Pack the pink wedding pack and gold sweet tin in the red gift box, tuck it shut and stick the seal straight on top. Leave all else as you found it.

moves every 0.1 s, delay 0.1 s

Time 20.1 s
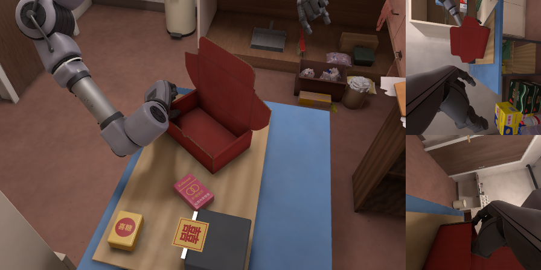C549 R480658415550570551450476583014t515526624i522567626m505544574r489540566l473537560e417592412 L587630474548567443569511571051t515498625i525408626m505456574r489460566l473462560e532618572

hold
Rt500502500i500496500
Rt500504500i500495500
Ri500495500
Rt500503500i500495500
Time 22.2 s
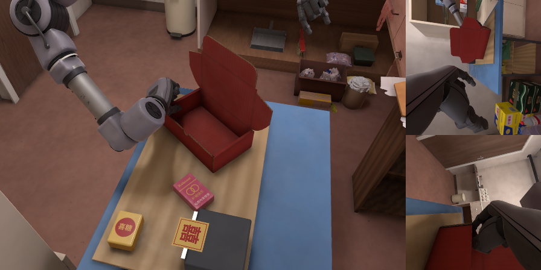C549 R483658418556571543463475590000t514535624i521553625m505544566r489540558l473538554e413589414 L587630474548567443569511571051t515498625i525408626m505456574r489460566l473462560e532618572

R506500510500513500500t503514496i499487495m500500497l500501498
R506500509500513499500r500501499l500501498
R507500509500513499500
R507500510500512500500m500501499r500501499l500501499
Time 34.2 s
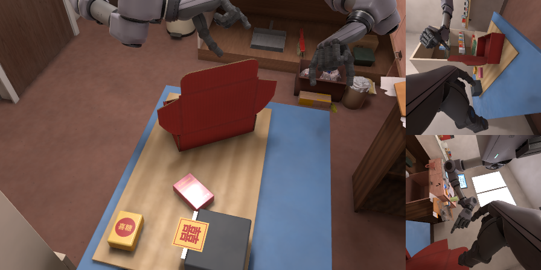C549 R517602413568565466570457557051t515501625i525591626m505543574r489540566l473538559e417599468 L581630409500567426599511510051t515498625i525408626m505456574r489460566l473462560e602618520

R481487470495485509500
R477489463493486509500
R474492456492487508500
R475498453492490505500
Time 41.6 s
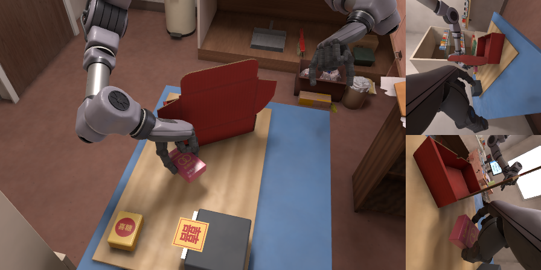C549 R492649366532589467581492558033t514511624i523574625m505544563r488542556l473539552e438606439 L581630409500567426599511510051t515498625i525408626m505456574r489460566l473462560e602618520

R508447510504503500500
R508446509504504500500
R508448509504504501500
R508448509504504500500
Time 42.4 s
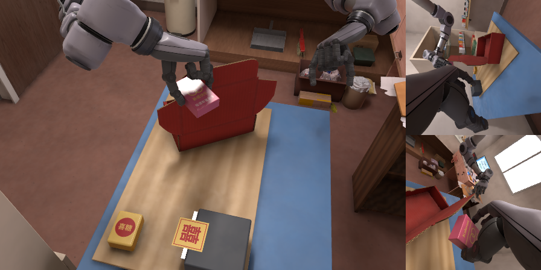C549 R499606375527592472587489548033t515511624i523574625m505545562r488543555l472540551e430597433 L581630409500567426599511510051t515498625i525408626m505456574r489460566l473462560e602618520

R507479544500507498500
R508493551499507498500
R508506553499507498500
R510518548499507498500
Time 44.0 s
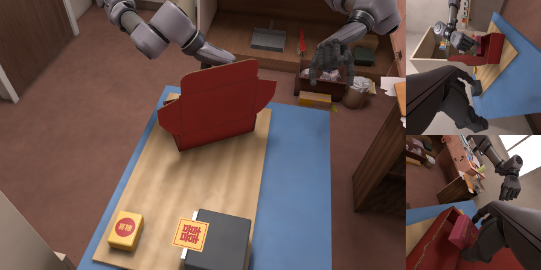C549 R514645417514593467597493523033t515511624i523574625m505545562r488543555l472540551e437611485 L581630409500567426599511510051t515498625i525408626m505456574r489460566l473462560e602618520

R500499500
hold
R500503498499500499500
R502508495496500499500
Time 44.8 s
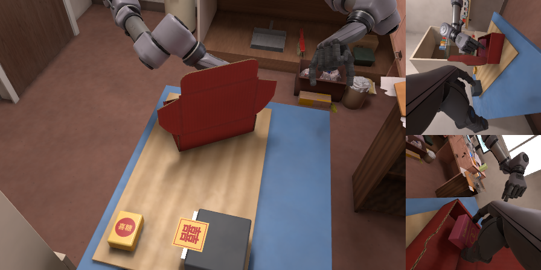C549 R515652413517590460597493525033t515511624i523574625m505545562r488543555l472540551e441613488 L581630409500567426599511510051t515498625i525408626m505456574r489460566l473462560e602618520

R500526499
R499519500499500500500
R500511500
R501504500
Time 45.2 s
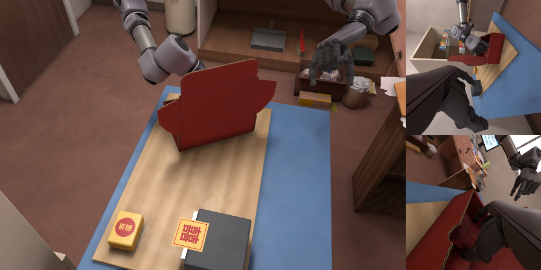C549 R516664412518588457596493525033t515511624i523574625m505545562r488543555l472540551e446614491 L581630409500567426599511510051t515498625i525408626m505456574r489460566l473462560e602618520

R500501500
hold
hold
Rt500508500i499493499
Rt499500500i500499500
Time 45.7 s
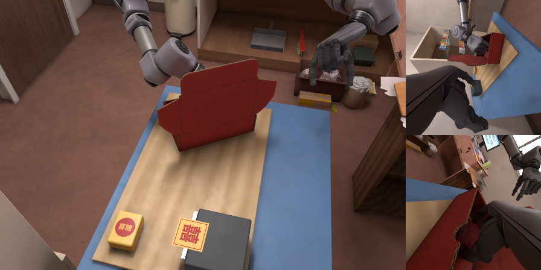C549 R516665412518588456596493525034t515511624i523574625m505545562r488543555l472540551e447614492 L581630409500567426599511510051t515498625i525408626m505456574r489460566l473462560e602618520

Rt500499500i500501500
hold
Rt501500500i500501500
Rt501499500
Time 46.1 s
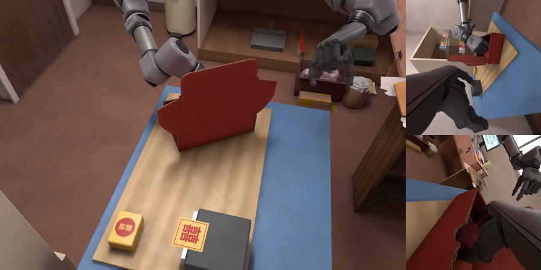C549 R516665412518588456596493525037t514509624i523576625m505545562r488543555l472540551e446614492 L581630409500567426599511510051t515498625i525408626m505456574r489460566l473462560e602618520

Rt500495500i500505500m500500501r500500501
Rt500494500i501510500m500499505r500498505l500499504
Rt500496500m500498507r500499505
Rt501500500m500499507r500499505l500499505
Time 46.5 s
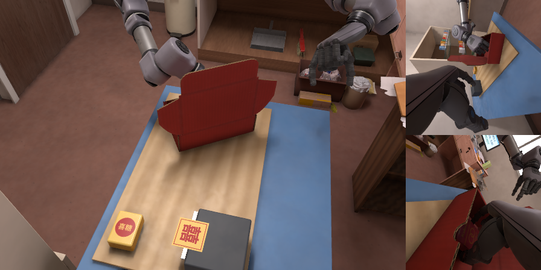C549 R516665412518588456596493525045t515504625i524584626m505544566r488542558l473539553e446614492 L581630409500567426599511510051t515498625i525408626m505456574r489460566l473462560e602618520

Rt500502500i500501500m500500506r500499505l500499504
Rm500501504r500499505l500499504
Rt500502500m500501503
Rt500501500
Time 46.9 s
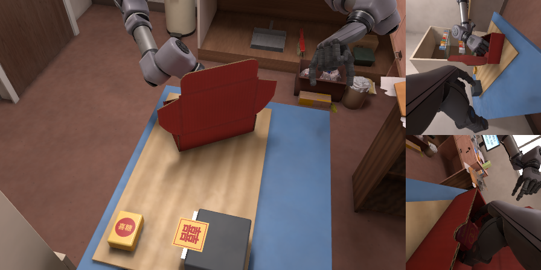C549 R516665412518588456596493525045t515505625i524587626m505543573r489541565l473538558e446614492 L581630409500567426599511510051t515498625i525408626m505456574r489460566l473462560e602618520

R500495500m500500501
R500488500
R500477500
R500463500
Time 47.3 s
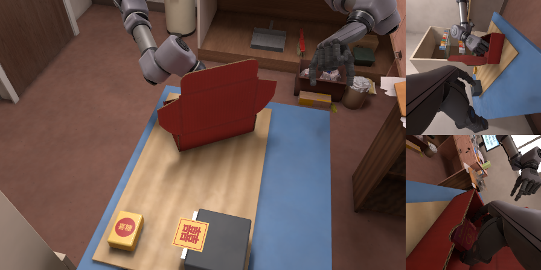C549 R516663412518588456596493525044t515506624i524586626m505544574r489541565l473538559e445614491 L581630409500567426599511510051t515498625i525408626m505456574r489460566l473462560e602618520

R491461498500501500500
R477470495499502500500
R463482493499503500500
R453493492499504501500
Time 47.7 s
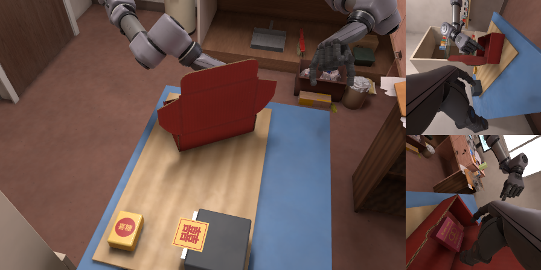C549 R509647411517588455597493524044t515506624i524586626m505544574r489541566l473538559e426605484 L581630409500567426599511510051t515498625i525408626m505456574r489460566l473462560e602618520

R449500491498505501500
R448502491498505501500
R448502489498506501500
R449501485498507501500
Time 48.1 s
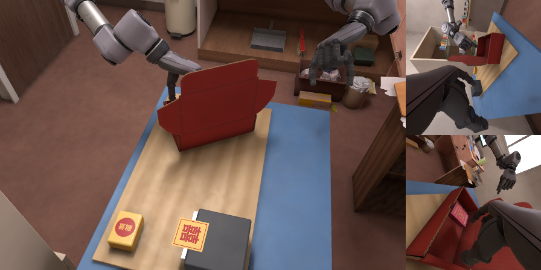C549 R490646407513587453598494518044t515506624i524586626m505544574r489541566l473538559e407587478 L581630409500567426599511510051t515498625i525408626m505456574r489460566l473462560e602618520

R451503478497508501500
R456504470497509501500
R462505463496510501500
R469505457496511500500
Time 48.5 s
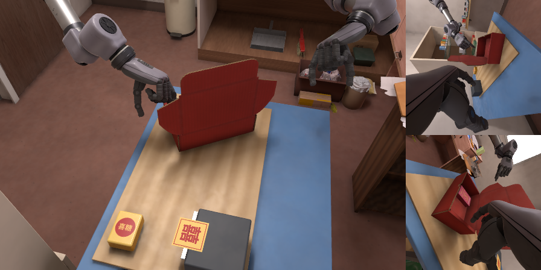C549 R470647398508586450600495507044t515506624i524586626m505544574r489541566l473538559e396568470 L581630409500567426599511510051t515498625i525408626m505456574r489460566l473462560e602618520

R477505453496512500500
R482505450497512500500
R487504449497510500500
R492503447497509500500
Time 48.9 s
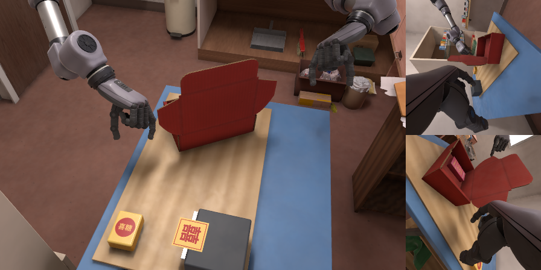C549 R458649378499584446599495491044t515506624i524586626m505544574r489541566l473538559e400577467 L581630409500567426599511510051t515498625i525408626m505456574r489460566l473462560e602618520

R497502448497508499500
R501501447497507499500
R505500447496506500500
R508498447496504500500
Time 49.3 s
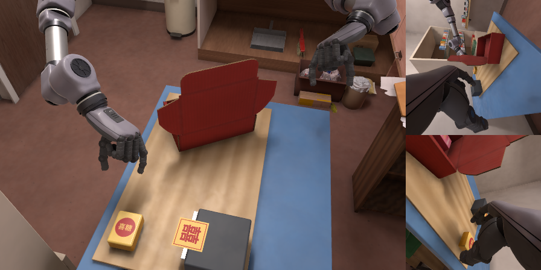C549 R457650352493581442597493478044t515506624i524586626m505544574r489541566l473538559e417596454 L581630409500567426599511510051t515498625i525408626m505456574r489460566l473462560e602618520

R508503451497503499500
R506511458498503500500
R504517470498502500500
R502518485
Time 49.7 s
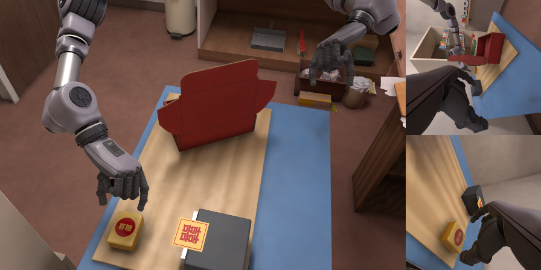C549 R460653332491579440596491474044t515506624i524586626m505544574r489541566l473538559e432603440 L581630409500567426599511510051t515498625i525408626m505456574r489460566l473462560e602618520

R499515495
hold
hold
hold
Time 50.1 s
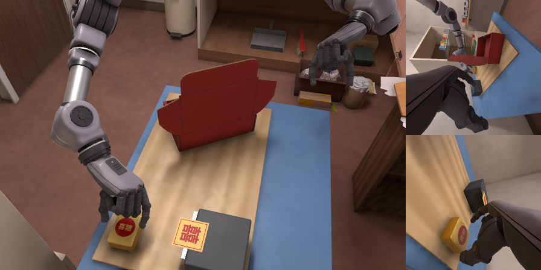C549 R460657329491579439596491474044t515506624i524586626m505544574r489541566l473538559e435604439 L581630409500567426599511510051t515498625i525408626m505456574r489460566l473462560e602618520

hold
Rt500496500i500504500
Rt500495500i501505500
Rt500496500
hold
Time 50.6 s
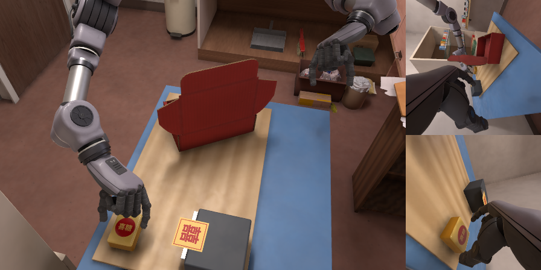C549 R460657329491579439596491474051t515501625i525591626m505544574r489541566l473538559e434604439 L581630409500567426599511510051t515498625i525408626m505456574r489460566l473462560e602618520

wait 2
R500504499500501500500
R500509499500503500500
R501513498
R501517498
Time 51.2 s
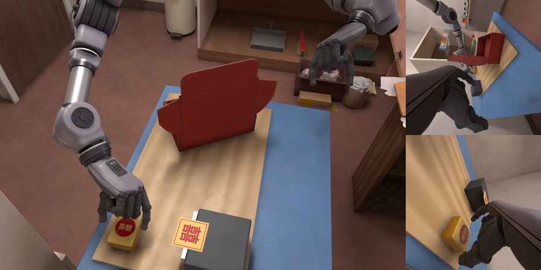C549 R460659329490579439596491472051t515501625i525591626m505544574r489541566l473538559e435605439 L581630409500567426599511510051t515498625i525408626m505456574r489460566l473462560e602618520

R500515498500501500500
R500511499
R500506499
hold
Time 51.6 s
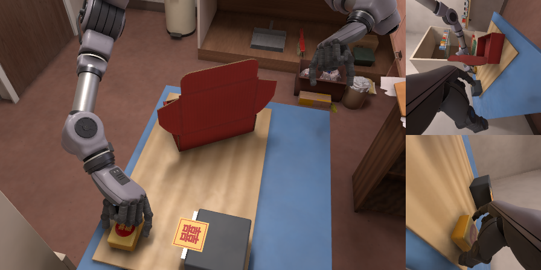C549 R460665328489579439595491471051t515501625i525591626m505544574r489541566l473538559e439606437 L581630409500567426599511510051t515498625i525408626m505456574r489460566l473462560e602618520

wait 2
Rt500501500i500498500
Rt500504500i499494500
hold
Rt500504500i499494500
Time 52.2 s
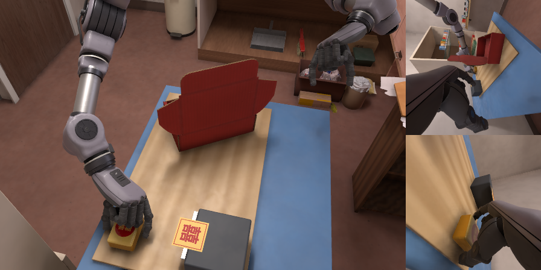C549 R460666328489579439595491471048t515503625i524589626m505544574r489541566l473538559e440606437 L581630409500567426599511510051t515498625i525408626m505456574r489460566l473462560e602618520

Rt500504500i499495500
Ri500495500
Rt500503500i500495500
Rt500503500i500495500
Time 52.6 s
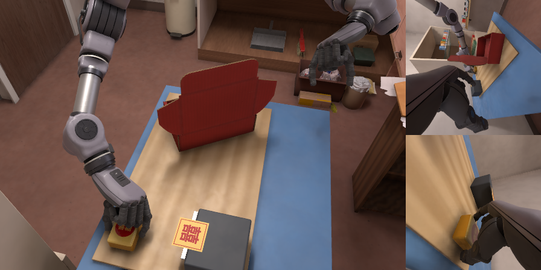C549 R460666328489579439595491471040t515508625i524581626m505544574r489541566l473538559e440606437 L581630409500567426599511510051t515498625i525408626m505456574r489460566l473462560e602618520

Ri500495500
Rt500503500i500495500
Rt500501500i500498500
Rt500507500i499493499m500500498r500500499l500500499
Rt501513499i499488498m500500497r500500497l500500497
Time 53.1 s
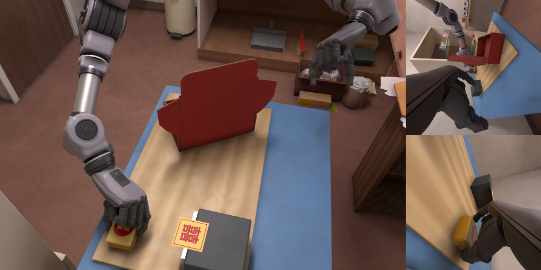C549 R460666328489579439595491471036t515509625i523577626m505544574r489541565l473538559e440606437 L581630409500567426599511510051t515498625i525408626m505456574r489460566l473462560e602618520

Rt501514499i499487498m500500497
Rt501516498i499485497m500500497r500500497l500500498
Rm500500497r500500497l500500498
Rm500500497l500500498
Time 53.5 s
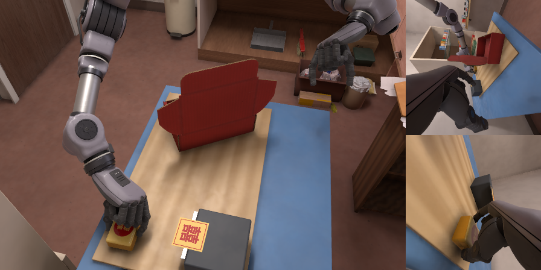C549 R460666328489579439595491471034t514511624i523576626m505544571r489541562l473538556e440606437 L581630409500567426599511510051t515498625i525408626m505456574r489460566l473462560e602618520

Rt503515499m500500497r500500497l500500498
hold
R500499500m500500497r500501497l500501498 L500499500
R500495500 L500496500
R499489500m500500497r500501498l500501498 L500491500
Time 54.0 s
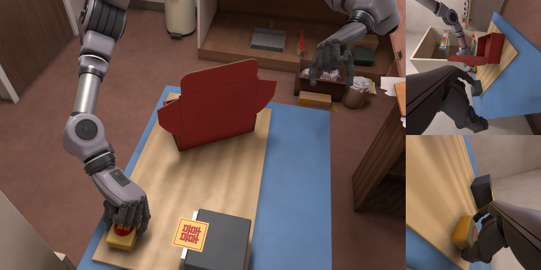C549 R460666328489579439595491471034t515511624i523576625m505544566r488541558l473538553e440606437 L581630409500567426599511510051t515498625i525408626m505456574r489460566l473462560e602618520

R499479500 L500484500
R500473500 L500479500
R500477500m500501499r500501499l500501499 L500482500
R500484500 L500487500
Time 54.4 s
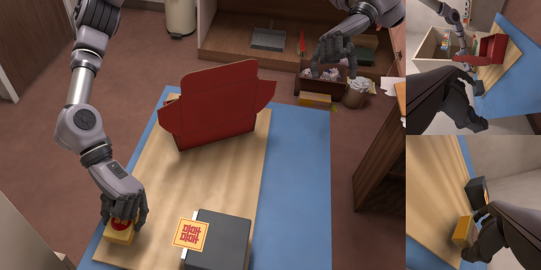C549 R460656328488579439595491471034t515511624i523576625m505544563r488542556l472539551e434604439 L581623409500567426599511510051t515498625i525408626m505456574r489460566l473462560e606618518

R500493500 L500494500
hold
hold
hold
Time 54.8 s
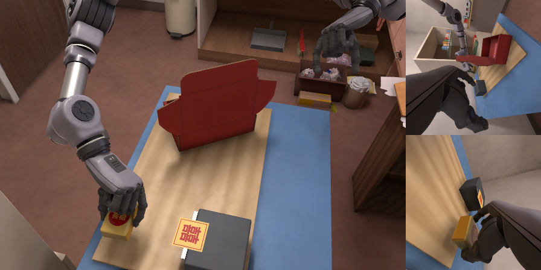C549 R460654328489579439595491471035t515511624i523576625m505545563r488543555l472540551e433603439 L581620409500567426599511510051t515498625i525408626m505456574r489460566l473462560e606618517

hold
B496495499
B488485497
B479473495
L496501502500500500500 B471463494
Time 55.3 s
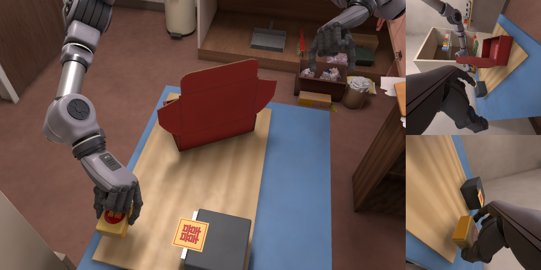C549 R455654330488579439595491470034t515511624i523576625m505545563r488543555l472540551e430603440 L576620411499567426599511509051t515498625i525408626m505456574r489460566l473462560e603618518

B466456493
B463452492
R499500501 B463452492
B464454493
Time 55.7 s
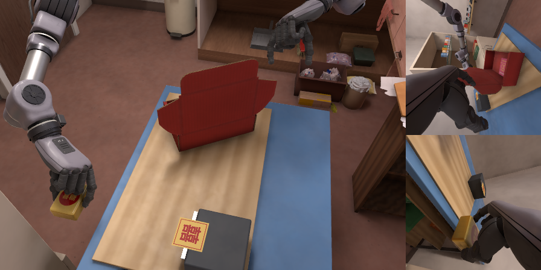C549 R428654341487579440594491468035t515511624i523576625m505545563r488543555l472540551e408603451 L551620419498567426599511507051t515498625i525408626m505456574r489460566l473462560e583618525

B468459493
B474467494
B481476496
B490487498
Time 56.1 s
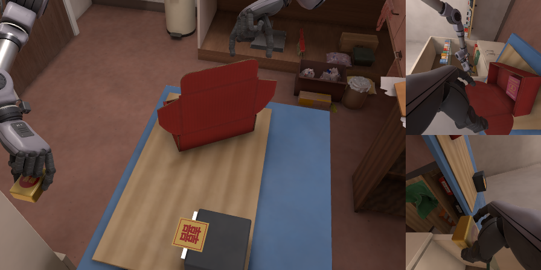C549 R403654351486579440594491466035t515511624i523576625m505545563r488543555l472540551e383603463 L528620427496567426599511505051t515498625i525408626m505456574r489460566l473462560e560618533

hold
hold
hold
hold
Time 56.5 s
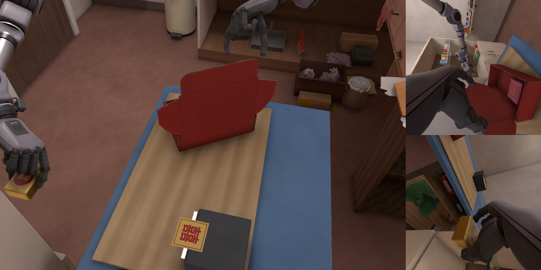C549 R403654351486579440594491466035t515511624i523576625m505545563r488543555l472540551e381603463 L528620426497567426599510505051t515498625i525408626m505456574r489460566l473462560e559618533

hold
hold
hold
R506498505500498500500
